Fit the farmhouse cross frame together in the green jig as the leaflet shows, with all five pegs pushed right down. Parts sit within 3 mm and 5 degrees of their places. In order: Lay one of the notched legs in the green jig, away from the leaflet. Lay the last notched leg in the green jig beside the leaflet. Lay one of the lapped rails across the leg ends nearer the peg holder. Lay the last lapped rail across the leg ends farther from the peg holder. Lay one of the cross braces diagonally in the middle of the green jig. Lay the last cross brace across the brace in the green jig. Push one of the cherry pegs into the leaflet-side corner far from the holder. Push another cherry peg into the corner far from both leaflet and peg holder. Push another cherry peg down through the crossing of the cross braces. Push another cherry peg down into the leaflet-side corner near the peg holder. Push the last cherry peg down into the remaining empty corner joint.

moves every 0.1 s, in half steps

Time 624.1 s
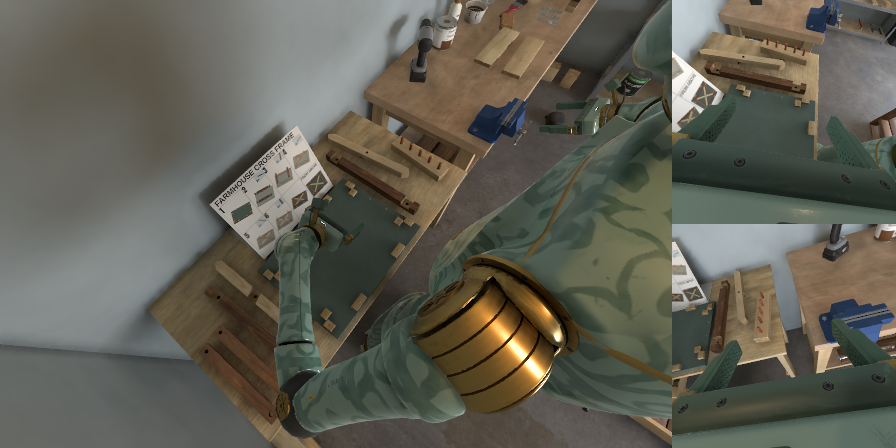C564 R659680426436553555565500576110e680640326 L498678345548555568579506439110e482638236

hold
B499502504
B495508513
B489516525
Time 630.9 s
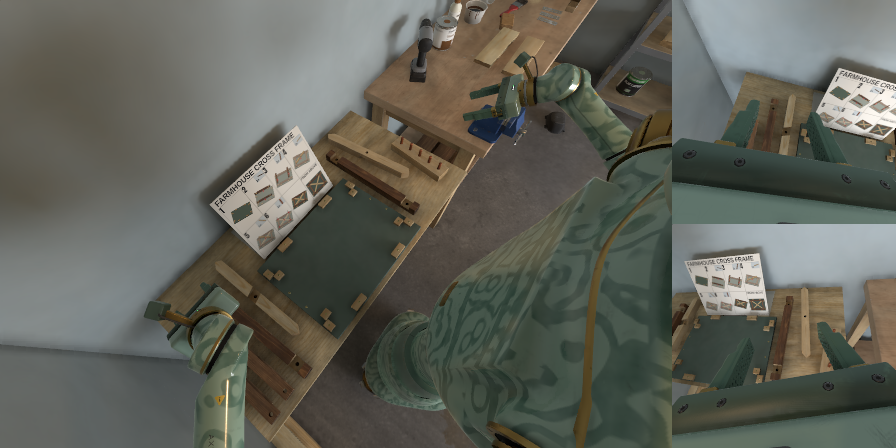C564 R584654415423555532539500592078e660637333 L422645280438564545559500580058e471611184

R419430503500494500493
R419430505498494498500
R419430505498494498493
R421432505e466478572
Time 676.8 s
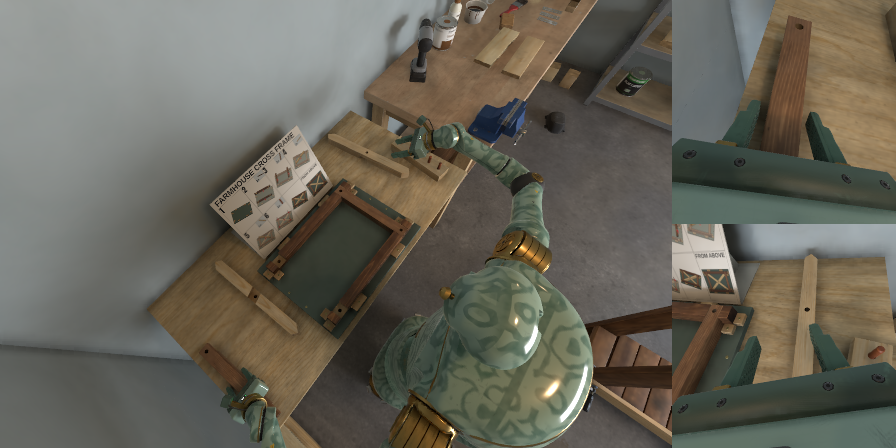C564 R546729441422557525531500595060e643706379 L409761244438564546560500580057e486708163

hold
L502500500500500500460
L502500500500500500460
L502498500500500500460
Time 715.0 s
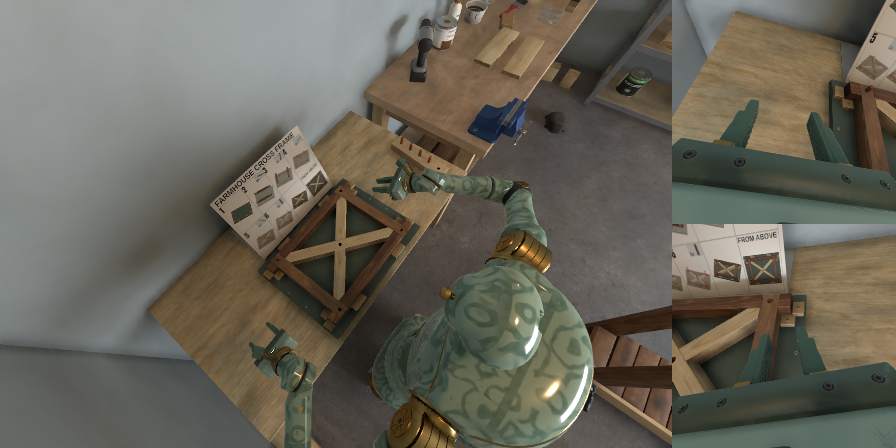C564 R526735404425557534542501591030e638716377 L433729273435557550562500579060e476712175

R502500500
hold
hold
R502498502
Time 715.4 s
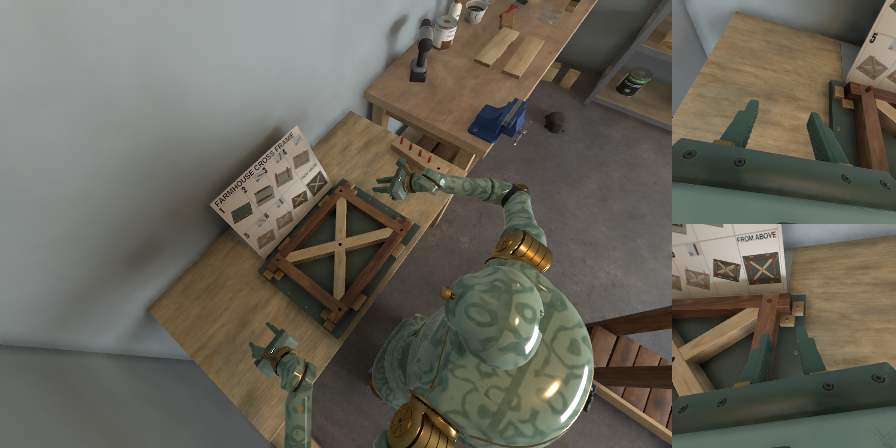C564 R527735404425557534542500591030e638717377 L433729273435557550562500579060e476711175

R510492516500508500500
R525488536500518500500
R547488555500526500500
R563488568500530500500
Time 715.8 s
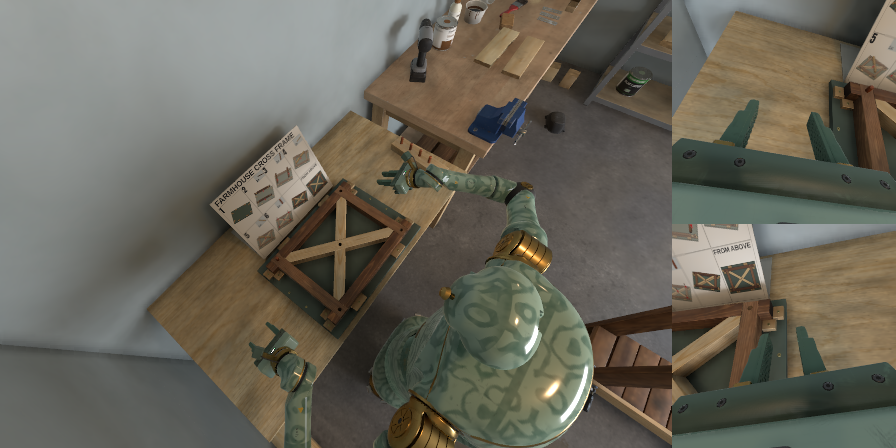C564 R533733412431557544554501584030e641715377 L433729273435557551562500579060e476711175

R577490569500526498500e544470492
R584494566500522498500
R586498561500518498500
R589502559500514500500
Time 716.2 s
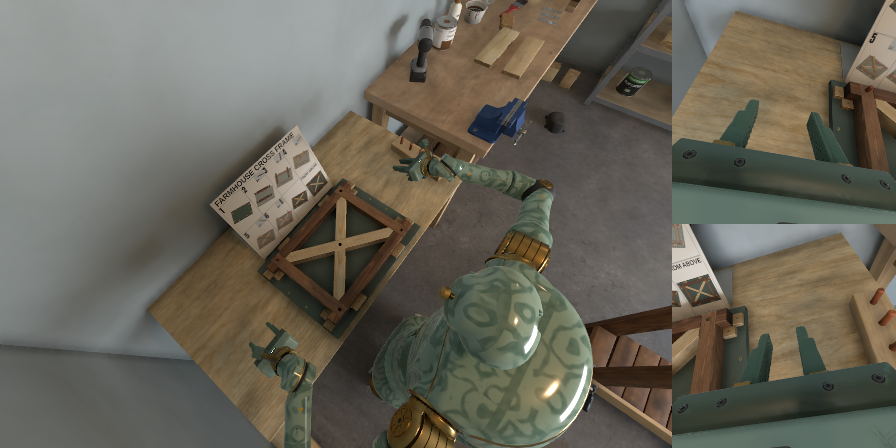C564 R551732426439558554566500575030e651708374 L433729273436557551562500579060e476712175

R591506555500510500500
R593510554500508500500
R592516549500508498500
R592522547
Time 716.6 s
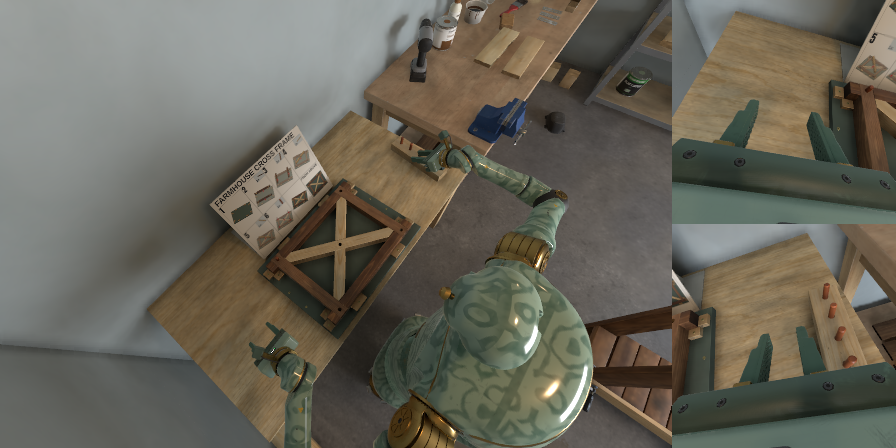C564 R570735437442558557570500571030e660711366 L433729273435557551562500579060e476712175

R589530545500504500500
R583536540
R570534534
R551528525502502498500
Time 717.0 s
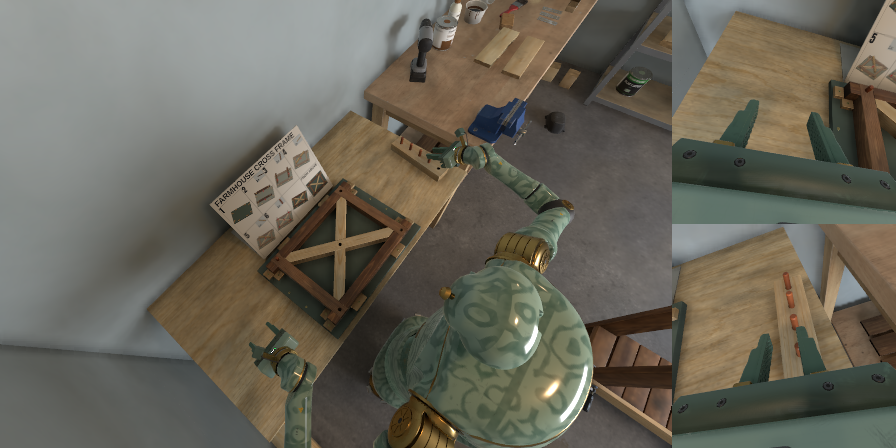C564 R586741445442558557571501571030e664714359 L433729273435557551562500579060e476712175

R527514512
R510506503500502500500
hold
hold
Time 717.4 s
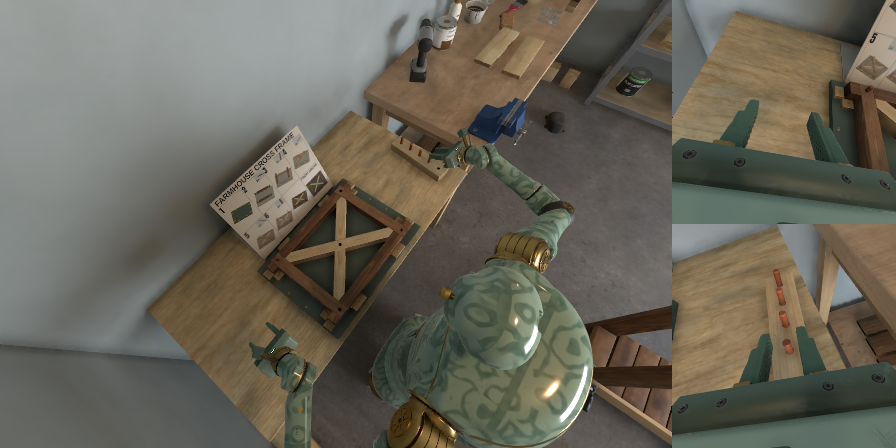C564 R588743446443558558571500570030e664715358 L433729273435557550562500579060e476712175

R493516503
R489532507
R488538510
R493532509
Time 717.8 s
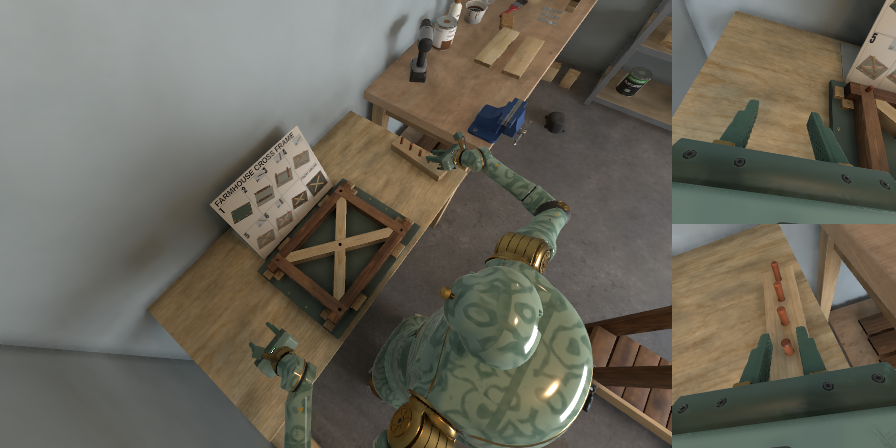C564 R586749448443558558571500570030e662716359 L433729273435557550562500579060e476712175

R495520503498500500500
hold
hold
R500498500500500500470
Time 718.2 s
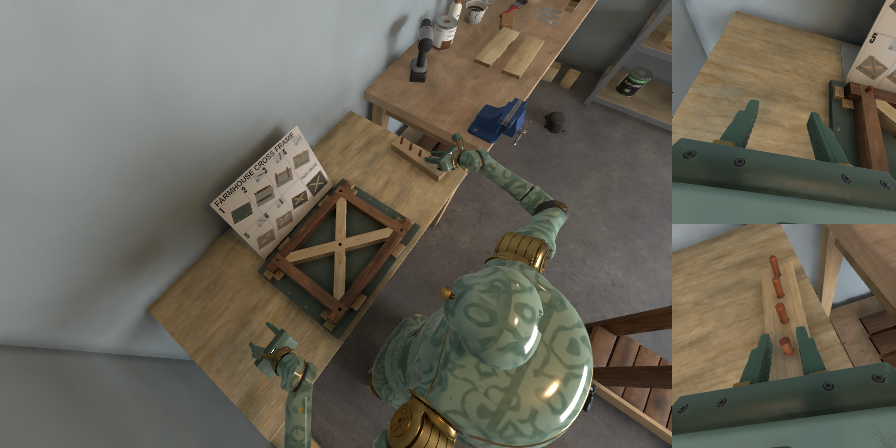C564 R585751448443559558571501570029e661717360 L433729273435557550562500579060e476712175

hold
hold
hold
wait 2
R500470500
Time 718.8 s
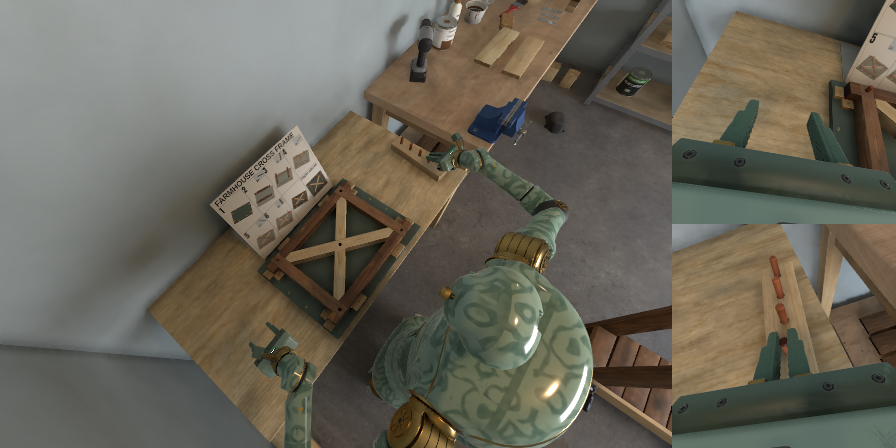C564 R585751448443559557571501570010e661717360 L433729273435557550562500579060e476712175

R497442493
R480436469500490500500
R462448440500480500500
R447468418500474500500
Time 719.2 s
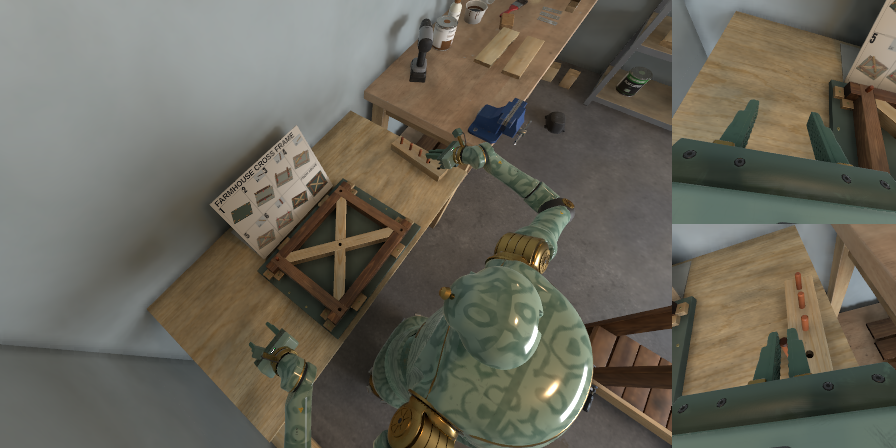C564 R580739440438559553565500576010e664713360 L433729273435557550562500579060e476712175

R439486406500470500500
R435496402500468502500
R433498402500468502500
R433498400500468500500e502492502
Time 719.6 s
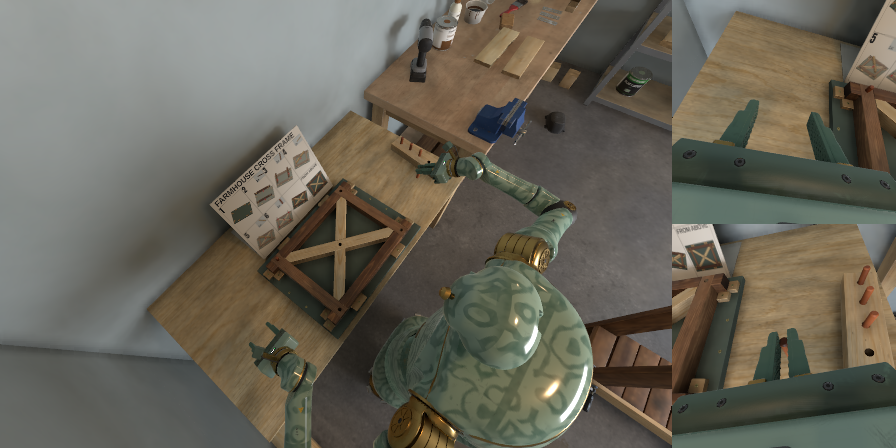C564 R567738420428558538547500588010e665714358 L433729273435557550562500579060e476712175

R436496398500468500500e499486510
R436496398498466500500
R436498398498466502500
R435498400500468502500
